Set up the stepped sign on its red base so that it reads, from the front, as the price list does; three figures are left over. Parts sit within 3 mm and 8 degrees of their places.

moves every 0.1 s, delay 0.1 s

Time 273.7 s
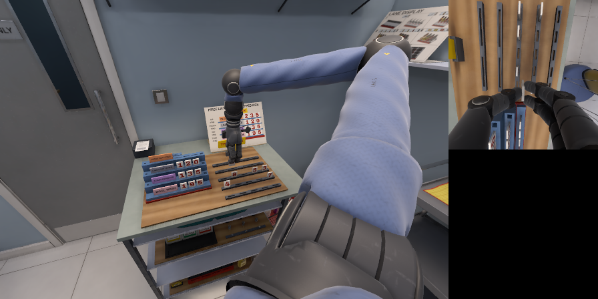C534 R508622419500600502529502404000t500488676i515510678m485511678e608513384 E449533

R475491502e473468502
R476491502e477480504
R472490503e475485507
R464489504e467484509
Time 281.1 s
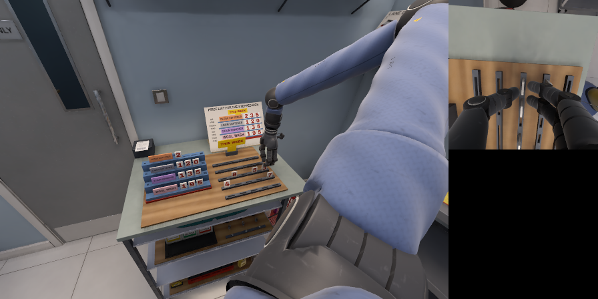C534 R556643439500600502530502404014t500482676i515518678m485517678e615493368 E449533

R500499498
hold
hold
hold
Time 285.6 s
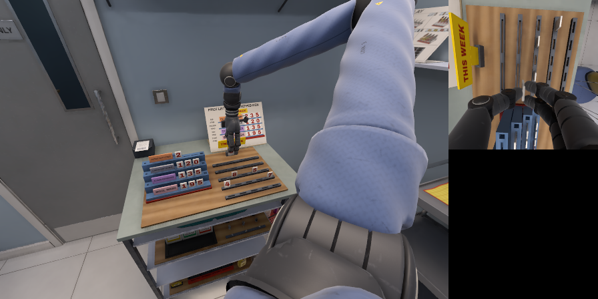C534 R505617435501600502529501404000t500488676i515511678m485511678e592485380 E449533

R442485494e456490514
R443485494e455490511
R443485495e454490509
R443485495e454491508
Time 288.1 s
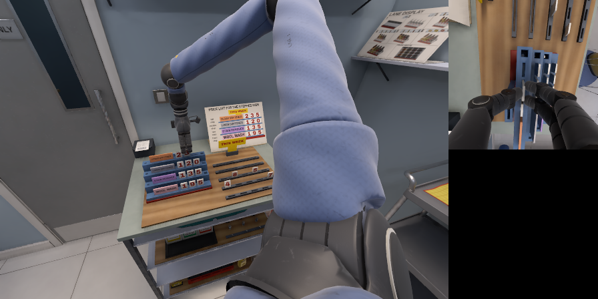C534 R451617431501600496529496405000t500488676i515511678m485511678e541479392 E449533

R500502498
hold
hold
Rt500506497i500494497m500494497
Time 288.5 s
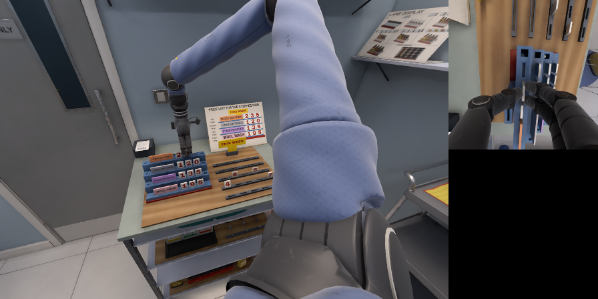C534 R451619431501600496529496405000t500489675i515511678m485511678e541479392 E449533

Rt500502499i500498499m500498499
Rt500499500i500501500m500501500
Rt500498500i500502500m500502500
Rt500497500i500504500m500504500
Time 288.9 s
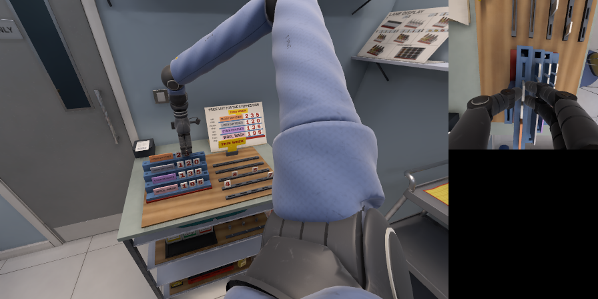C534 R451619431501600496529496405002t500487676i515512678m485512678e541479392 E449533

Rt500497500i500504500m500504500
Rt500497500
Ri500502500m500502500
R500497499t500498500i500502500m500502500
R500490499t500498501
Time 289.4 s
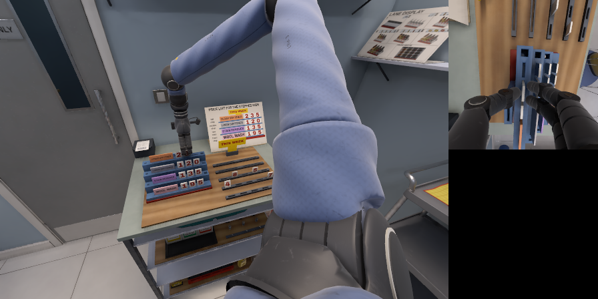C534 R451619430501600496529496405010t500483676i515516678m485516678e541480392 E449533

R502482499
R507475498
R516474498
R531487500501500500500
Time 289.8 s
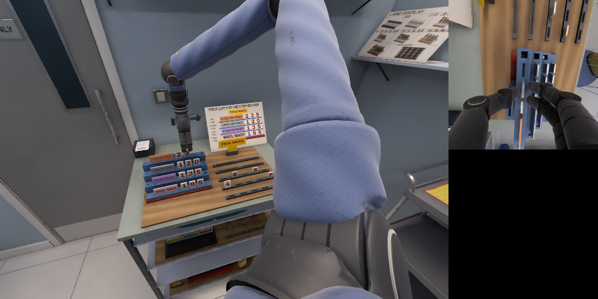C534 R453613431501600496529496405014t500481676i515517678m485517678e543477390 E449533

R545503501
R555514501
R559517502501500500500
R561518501
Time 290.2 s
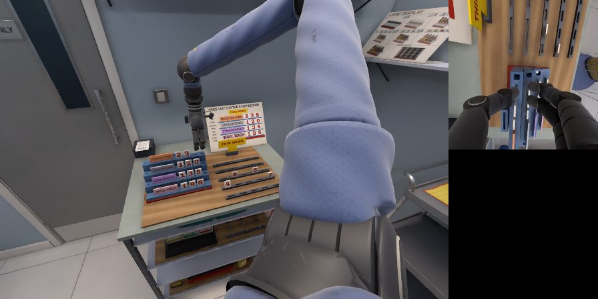C534 R470612432500600497529497404014t500481677i515517678m485518678e560478388 E449533

R561518500501500499500
R559518501502500499500
R558518501
R558517501e539512488
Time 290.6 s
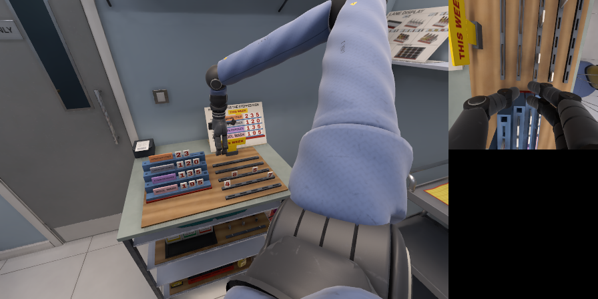C534 R496621433499600499530499404014t500481677i515518678m485518678e583486385 E449533

R558517501501500499500e534506484
R559517502502500499500e533505483
R560518501e531504482
R556521501501500499500
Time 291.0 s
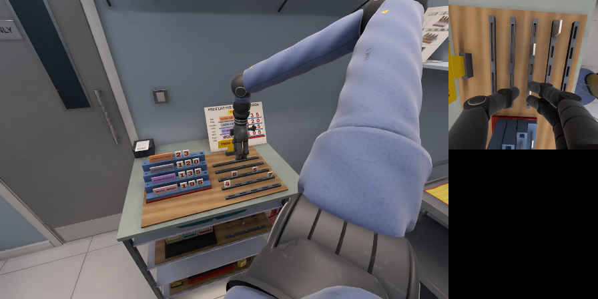C534 R521630434499600501530501404014t500481677i515518678m485518678e600490377 E449533

R547524501501500499500
R529523500
R512519499
R502511499
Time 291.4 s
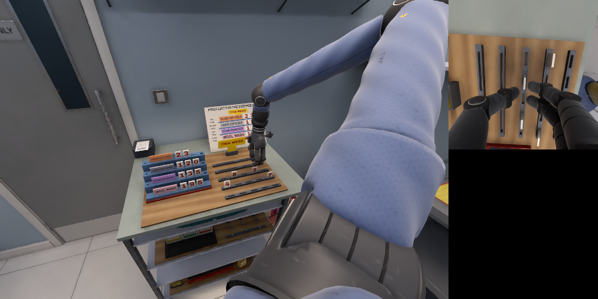C534 R540640435500600501530501405014t500481677i515518678m485518678e608492373 E449533

hold
R500499498
R500499498501500500500
hold
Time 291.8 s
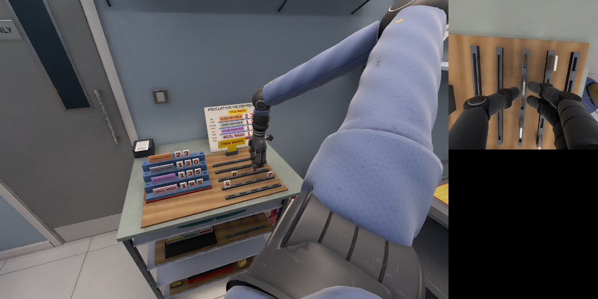C534 R541643435500600501530501405014t500481677i515518678m485518678e609493374 E449533

hold
hold
hold
R501503498
R501508498
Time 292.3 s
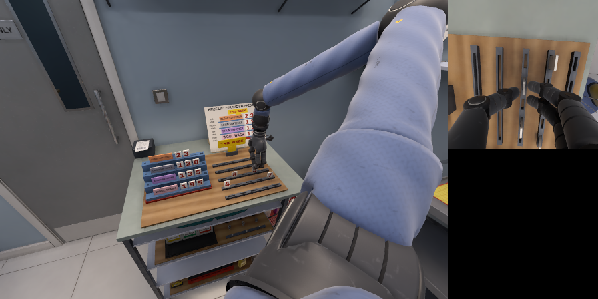C534 R541644435500600502530502405014t500481677i515518678m485518678e609493374 E449533

R500510498
R500509499t500502500i500498500m500498500
R500506499500500500500t500503499i500499500
R500503499t500501500i500498500
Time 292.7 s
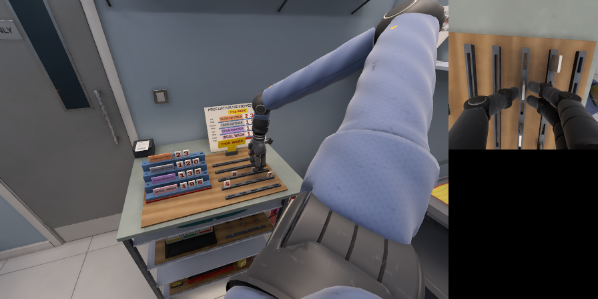C534 R541649435500600502530502405012t500482676i515517678m485517678e609496375 E449533

Rt500503499i500498500m500498500
Rt500500501i500499500m500499500
Rt500503499i500499499m500498499
Rt500502500i500498500m500498500
Rt500504500i500496500m500496500
Ri500497501m500497501
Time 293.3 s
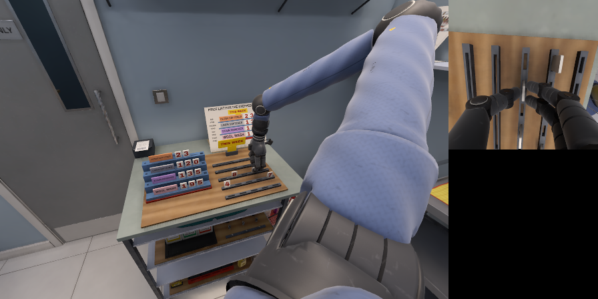C534 R541649435500600502530502405007t500485676i515515677m485514677e609497376 E449533

Rt500504501i500496501m500496501
Rt500501500i500501500m500499500
Rt500505498i500497498m500497498
R500499498t500509495i500493496m500493496
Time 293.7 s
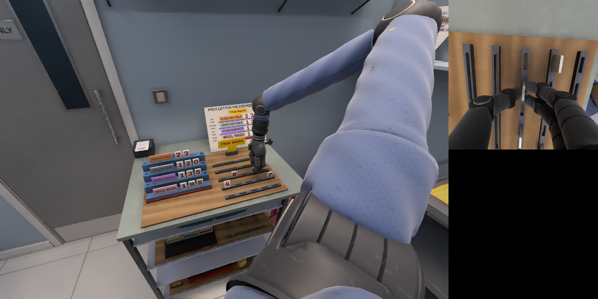C534 R541649435500600502530502405002t500487677i515513679m485512679e609497376 E449533

Rt500510495i500491496m500492496
hold
Rt500510496i500491497m500492497
hold
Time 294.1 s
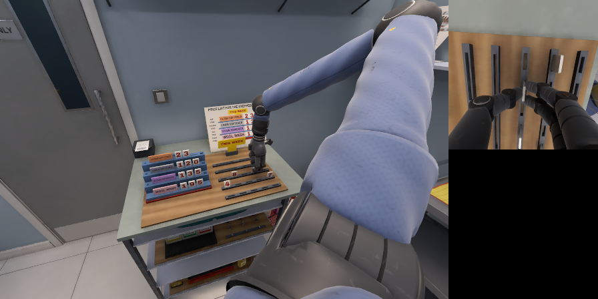C534 R541649435500600502530502405000t500489676i515512677m485511677e609497376 E449533

hold
R500496499
R500493499
R500490498
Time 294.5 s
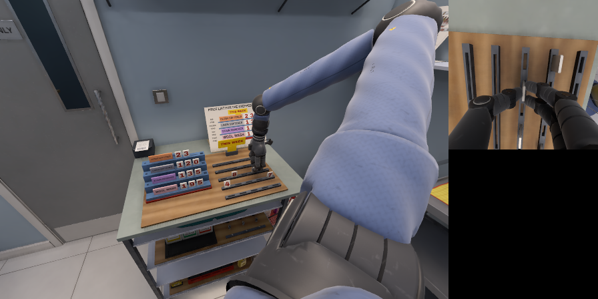C534 R541649435500600502530502405000t500489676i515512677m485511678e609497376 E449533

R500488498
R500486499
R500484499
R500483498
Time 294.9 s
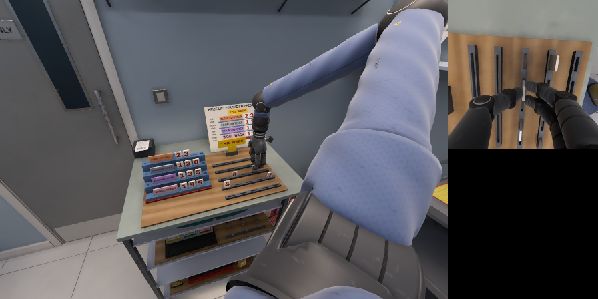C534 R541645435500600502530502405000t500489676i515512677m485511678e609494374 E449533

R498482498
R489476499
R478470499499500500500
R463471498
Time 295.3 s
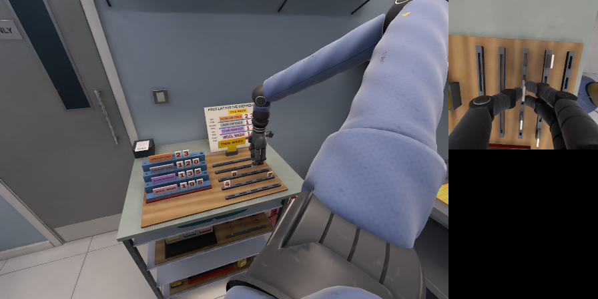C534 R539637435500600502530502405000t500489676i515512677m485511678e608490372 E449533

R451476498e476499517
R446480498499499500500e469499521
R445480498e466497520
R445479498
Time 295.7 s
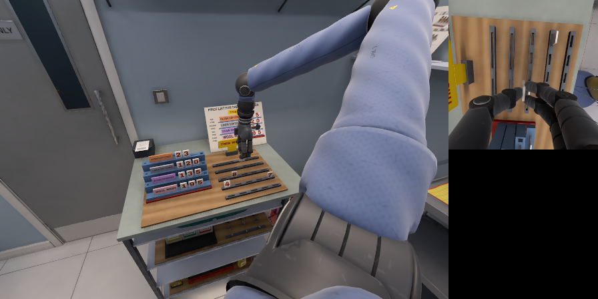C534 R520626435500600501530501405000t500489676i515512677m485511678e599487377 E449533

R446478498499500501500
R446478498
R446479498499499501500
R445479498
